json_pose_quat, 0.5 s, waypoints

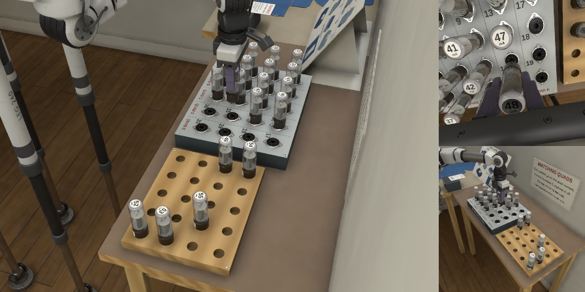R 631 46 155, 1 0 -100, -2 -100 0, 29. Base. Camera 879 -885 861, -21 69 -69, 96 28 -1
{"arm": {"position": [0.631, 0.046, 0.155], "rotation": [0.000, -1.000, 0.008, -0.003], "gripper": 0.029}, "base": [0.000, 0.000, 0.000]}

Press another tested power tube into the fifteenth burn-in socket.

{"arm": {"position": [0.631, 0.047, 0.118], "gripper": 0.021}}
